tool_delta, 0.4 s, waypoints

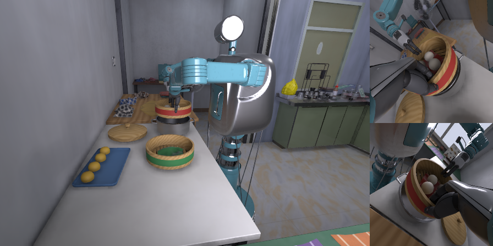R -91 317 1266, 0 100 0, 19 0 -98, 1, tips 15 40 124, 21 56 125, 5 56 125. L -46 316 1039, 0 100 0, 18 0 -98, 1, tips 15 -40 124, 22 -55 125, 3 -56 125. Base. Camera 1274, 1 36 93, 100 -3 0

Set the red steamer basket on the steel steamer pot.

R501497506500500500499t502519492i499485494m499494497 L501497506500500500499t502480492i499512495m501509495
